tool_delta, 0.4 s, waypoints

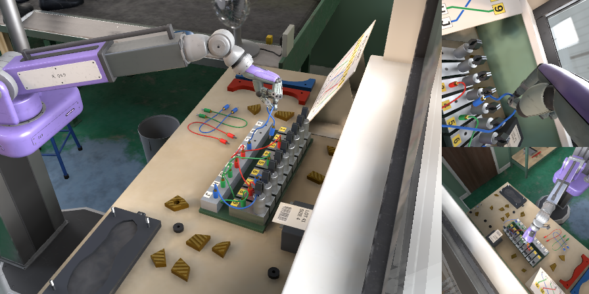R 112 724 1118, 13 91 -39, 99 -10 8, 0, tips 18 50 121, 16 59 122, 6 33 78, -8 29 64, -17 31 57. Base. Camera 962, -3 61 79, 100 4 0

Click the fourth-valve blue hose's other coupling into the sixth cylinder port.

R500500500t505541467i509457474m501499496r499500499l501500501 B500500500
